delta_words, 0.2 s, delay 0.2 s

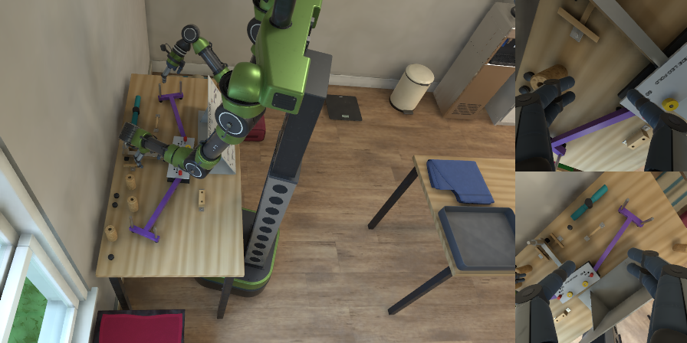R -210 1283 1410, -22 96 16, 52 -2 85, 71, tips 0 -45 146, 12 44 147, -12 43 147. L -274 1523 1094, -2 100 -1, 84 2 54, 71, tips 0 45 146, 12 -44 147, -12 -44 147. Base. Camera 2446, 12 81 58, 99 -15 0

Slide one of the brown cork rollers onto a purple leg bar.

R near 1 open 1t500500500i500501500m500500500 L left 40 up 7 near 125 ccw 31 open 1t500500500i500500501m500500500 B500500500
